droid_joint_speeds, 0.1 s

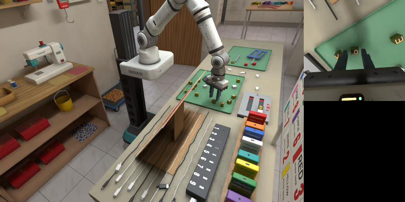R joints 13 43 105 -1 31 102, 575 -122 49, 0 -1 -100, -91 41 -1, 34. Torso joints 573. Base. Camera 737 -964 642, -47 65 -59, 84 53 -9

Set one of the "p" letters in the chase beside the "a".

[0.02, 0.11, 0.00, 0.00, -0.11, -0.02, 0.69, 0.000, 0.000, 0.000, 0.00]
